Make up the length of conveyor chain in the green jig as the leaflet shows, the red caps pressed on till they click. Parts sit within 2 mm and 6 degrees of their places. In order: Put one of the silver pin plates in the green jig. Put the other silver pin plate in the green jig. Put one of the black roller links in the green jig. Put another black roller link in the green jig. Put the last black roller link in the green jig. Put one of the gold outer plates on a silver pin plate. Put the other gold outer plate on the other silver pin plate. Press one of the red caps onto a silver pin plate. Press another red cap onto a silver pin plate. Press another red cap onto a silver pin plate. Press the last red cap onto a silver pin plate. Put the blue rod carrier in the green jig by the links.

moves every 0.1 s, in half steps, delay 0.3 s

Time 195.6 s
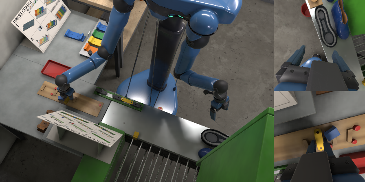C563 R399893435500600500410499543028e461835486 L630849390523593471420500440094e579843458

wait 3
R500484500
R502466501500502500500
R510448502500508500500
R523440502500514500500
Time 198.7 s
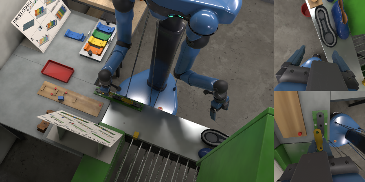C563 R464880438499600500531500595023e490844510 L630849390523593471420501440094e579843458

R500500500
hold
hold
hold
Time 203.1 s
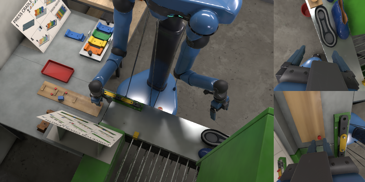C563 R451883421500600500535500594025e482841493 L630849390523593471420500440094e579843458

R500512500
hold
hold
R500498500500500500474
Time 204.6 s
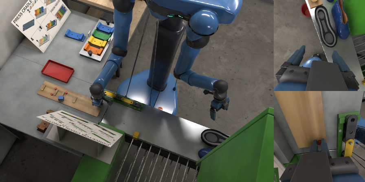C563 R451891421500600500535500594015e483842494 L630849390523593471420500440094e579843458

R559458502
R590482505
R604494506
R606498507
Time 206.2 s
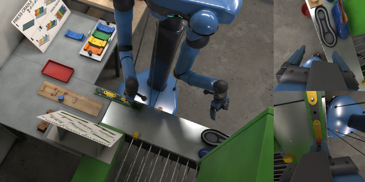C563 R502882424500600500534500594015e491843501 L630849390523593471420501440094e579843458

hold
R502504501502500501500
R502508501
R501510498
R500512500
R500512500
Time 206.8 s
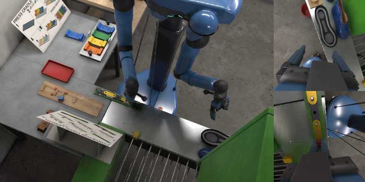C563 R502883424500600500534500594015e491843501 L630849390523593471420500440094e579843458

R500512500
R500512500
R500514500
R499516502500500500500
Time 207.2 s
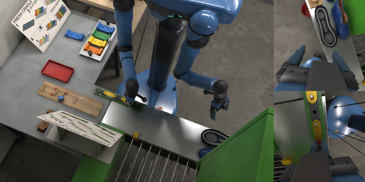C563 R502885424500600500534500594015e491843501 L630849390523593471420500440094e579843458

hold
R499506502
R499500502
R499496502
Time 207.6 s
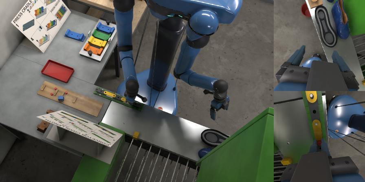C563 R502886424500600500534500594015e491843501 L630849390523593471420500440094e579843458

R500492500
R500492500
hold
hold
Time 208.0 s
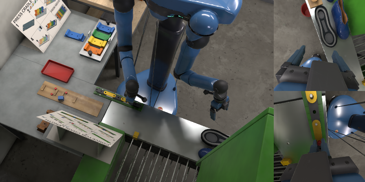C563 R502886424500600500534500594015e491843501 L630849390523593471420501440094e579844458

hold
R500500500
R500504500500500500511
hold
hold
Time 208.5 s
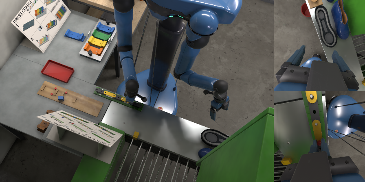C563 R502885424500600500534500594015e491843501 L630849390523593471420501440094e579843458

hold
hold
hold
hold
hold
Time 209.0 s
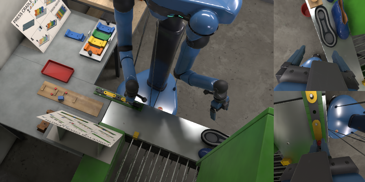C563 R502886424500600500534500594015e491843501 L630849390523593471420500440094e579843458

hold
hold
R500482500
R493466502500500500495
R466460507497498501500
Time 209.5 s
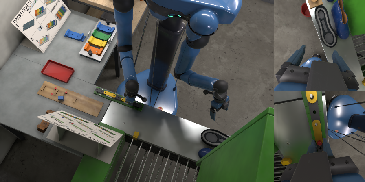C563 R502886424500600500534500594026e491843501 L630849390523593471420500440094e579843458

R435464510494494500500
R411478516496492500500
R397494520499490502500
R392500520499488502500
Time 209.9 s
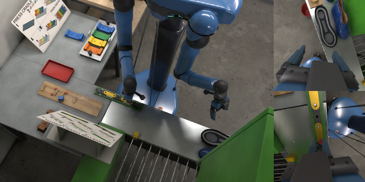C563 R497879425500600498533502594021e491843501 L630849390523593471420500440094e579843458

R391500519501490503500
R392500520500490504500
R392500520500490504500
R391500519503490503500
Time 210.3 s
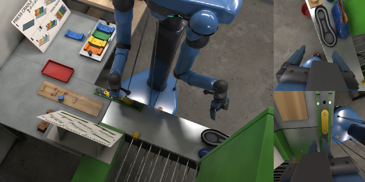C563 R474877429500600497526503597021e489843505 L630849390523593471420500440094e579843458

R391500519504490501500
R391500519502490501500
R391502519502490501500
R392502520504490501500
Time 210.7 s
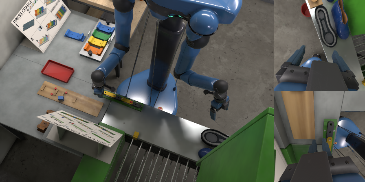C563 R450877433499600498518503598021e486843503 L630849390523593471420500440094e579843458

R392500520504490501500
R393498518502488501500
R393500518502490501500
R393502518502490501500
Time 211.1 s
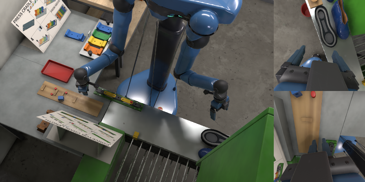C563 R426877438500600499511501599021e478842497 L630849390523593471420500440094e579843458

R400506517501490503500
R431512513499494502500
R463518508499496502500
R485514501
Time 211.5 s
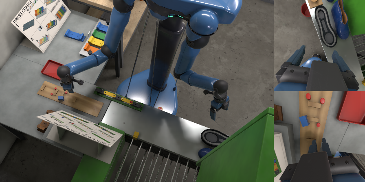C563 R403878442501600500502500600021e465838490 L630849390523593471420500440094e579843458

hold
hold
hold
hold
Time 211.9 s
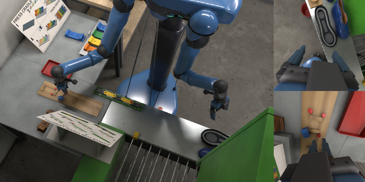C563 R395881443500600500500500600021e459836489 L630849390523593471420500440094e579843458

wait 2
R500510500
R499524502
R499538502
R498544499
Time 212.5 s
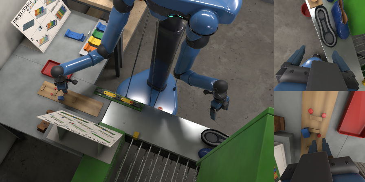C563 R395881443499600500500500600021e460836489 L630849390523593471420500440094e579843458

R500538500
R500526500
R502512501
hold
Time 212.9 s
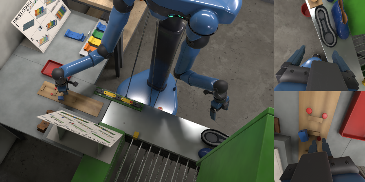C563 R395888443500600500500500600021e460836489 L630849390523593471420500440094e579843458

hold
hold
R500500500501500498479
hold
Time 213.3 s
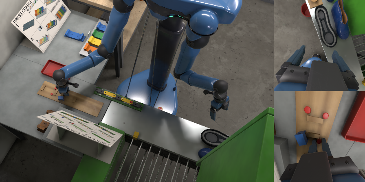C563 R395892443499600500500500600021e460836490 L630849390523593471420500440094e579843458

hold
hold
hold
hold
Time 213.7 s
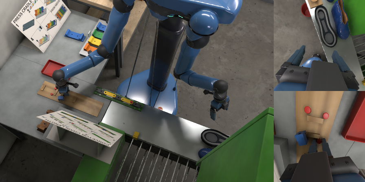C563 R395892443500600500500500600021e460836489 L630849390523593471420501440094e579843458

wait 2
R500484500
R500466500
R511448498
R527440497
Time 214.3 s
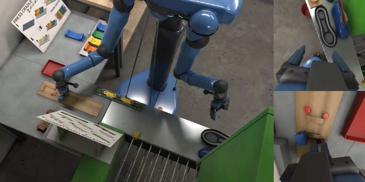C563 R395892443500600500500500600014e460836489 L630849390523593471420501440094e579843458

R556456493
R584478486500500500500
R599494485
R603500487
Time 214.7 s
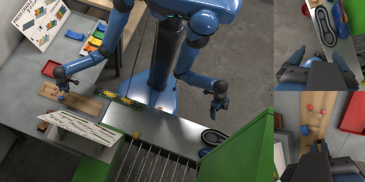C563 R399880442500600500500500600014e461836490 L630849390523593471420501440094e579843458

R603500487
R601500486
R602502484
R602502484
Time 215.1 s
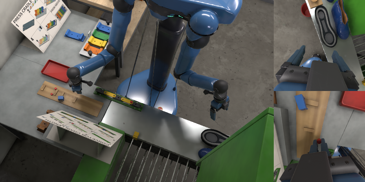C563 R421879439499600500500500600014e473841494 L630849390523593471420501440094e579843458

R604500485498500499500
R604500485
R601502486
R601502486499500497500
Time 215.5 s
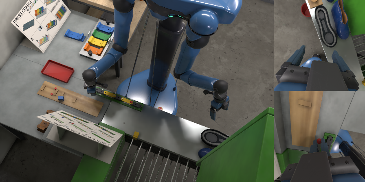C563 R444879436499600500500500600014e483843500 L630849390523593471420501440094e579843458

R604500485
R604500485
R597504485501500498500
R588508487
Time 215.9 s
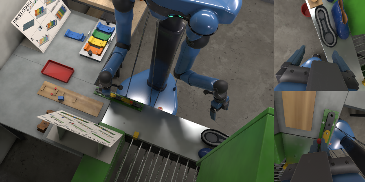C563 R467879433499600499500501600014e488843506 L630849390523593471420501440094e579843458

R561514490501500498500
R532520495
R513514499501500498500
R504506500
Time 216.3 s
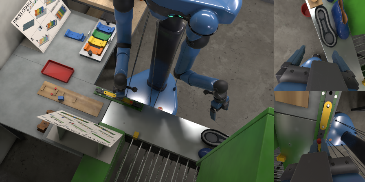C563 R487880430499600499500501600014e490844507 L630849390523593471420501440094e579843458

hold
hold
hold
hold
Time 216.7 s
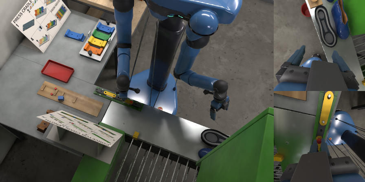C563 R489882430500600500500500600014e490844507 L630849390523593471420501440094e579843458

hold
R500502500
R499506502
R499510502
R500512500
R500512500
R500512500
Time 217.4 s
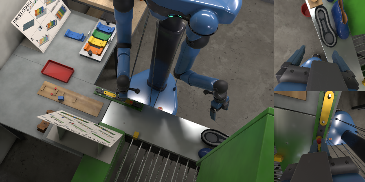C563 R489883430500600500500500600014e490844507 L630849390523593471420500440094e579843458

R500512500
R500514500
R500514500
R500514500
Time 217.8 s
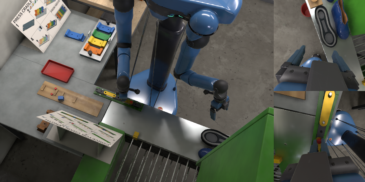C563 R489885430500600500500500600014e490843508 L630849390523593471420500440094e579843458

R500508500
R500500500
R500496500
R500494500
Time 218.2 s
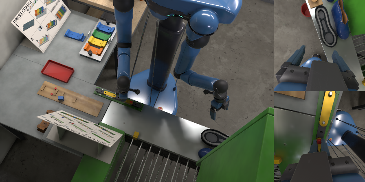C563 R490886430500600500500500600015e490843508 L630849390523593471420500440094e579843458

hold
R500494500
hold
hold
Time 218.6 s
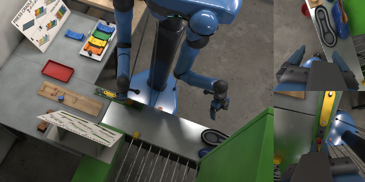C563 R489886430500600500500500600014e490844508 L630849390523593471420501440094e579844458

R500500500
R500502500
hold
hold
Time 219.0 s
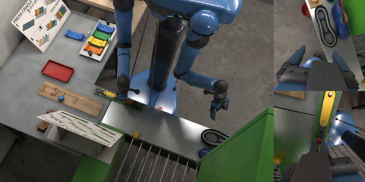C563 R490885430500600500500500600014e490844508 L630849390523593471420500440094e579843458

R500498500500500500512
hold
hold
hold
hold
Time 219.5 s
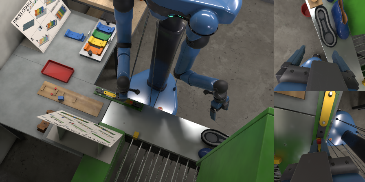C563 R489886430500600500500500600014e490844508 L630849390523593471420500440094e579843458

hold
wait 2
R499484502
R495468502500502500500
R468460505496508500500
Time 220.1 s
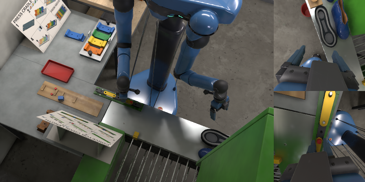C563 R489886430500600500500500600026e490844508 L630849390523593471420500440094e579843458

R439464510494516500500
R417478516496522500500
R401492519499526502500
R397498520499528502500
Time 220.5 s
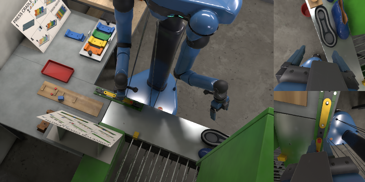C563 R485879431500600498505502600026e490844508 L630849390523593471420500440094e579843458

R395500519500528500500
R394500521502528501500
R394500521503526503500
R394502521501526503500
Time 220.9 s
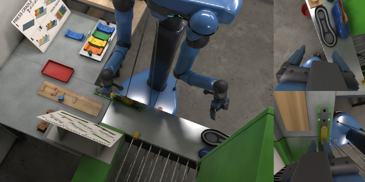C563 R463877435500600496525504597026e489844509 L630849390523593471420500440094e579843458

R394500521502528501500
R394500521504528500500
R394500521504528500500
R395500519502528501500
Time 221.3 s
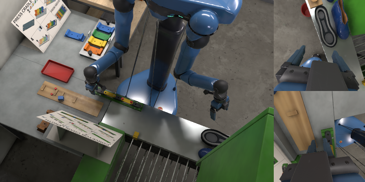C563 R440877439499600497544503590026e485843504 L630849390523593471420500440094e579843458

R397500520502528501500
R397498520502528501500
R395498519500526500500
R394500521500526500500
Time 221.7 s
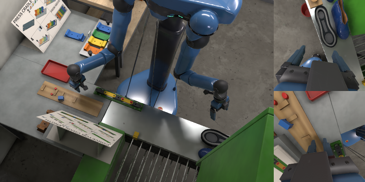C563 R416877444500600499562500578026e475841496 L630849390523593471420500440094e579843458

R394500521501528503500
R398502518501528503500
R406506517500524500500
R434512512499516502500
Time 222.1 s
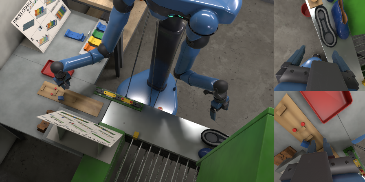C563 R393877448501600500577499564026e460836491 L630849390523593471420500440094e579843458

R464516506499510502500
R487512501
hold
R500500500
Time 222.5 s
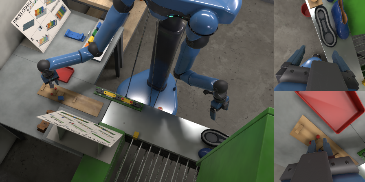C563 R376879452501600500586499551026e447830488 L630849390523593471420500440094e579843458

hold
hold
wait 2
R500512500
R500524500
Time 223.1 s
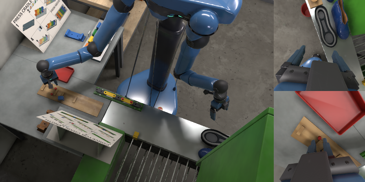C563 R375880452500600500587500550026e446829488 L630849390523593471420501440094e579843458

R500536500
R500546500
R500540500
R500526500
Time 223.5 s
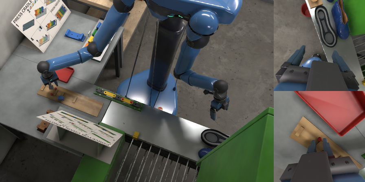C563 R375884452500600500587500550026e446829488 L630849390523593471420500440094e579843458

hold
R500502500
hold
hold
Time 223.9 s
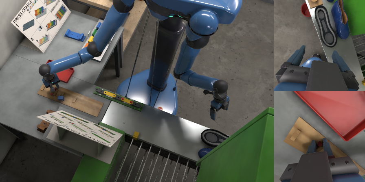C563 R375892452501600500587500550026e446829488 L630849390523593471420501440094e579843458

R500498500502500501474
hold
hold
R500500500
hold
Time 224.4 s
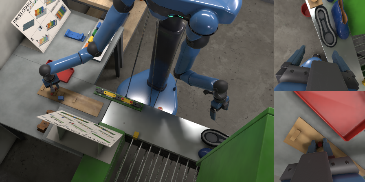C563 R375892452500600501587500550026e446829488 L630849390523593471420500440094e579843458

hold
hold
hold
R500482500
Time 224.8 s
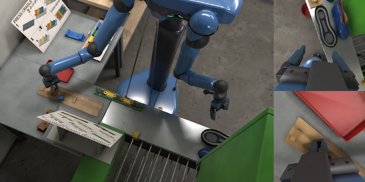C563 R375892452500600501587500550015e446829488 L630849390523593471420500440094e579843458

R503464499
R515448499
R531440497
R561456490
R590482486
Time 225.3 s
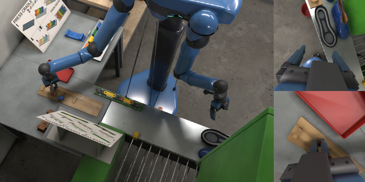C563 R375886452500600500587500550015e446829488 L630849390523593471420501440094e579843458

R604496485
R606500484
R606500484
R606502484
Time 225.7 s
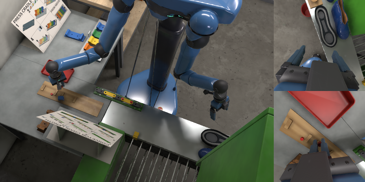C563 R391879449499600500587500550015e456834490 L630849390523593471420501440094e579843458

R606502484
R606500484
R604500483498500499500
R604502483
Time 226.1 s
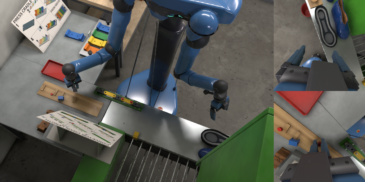C563 R414879446499600501587500550015e471840495 L630849390523593471420501440094e579843458

R606502484498500499500
R606500484
R606500484
R606502484
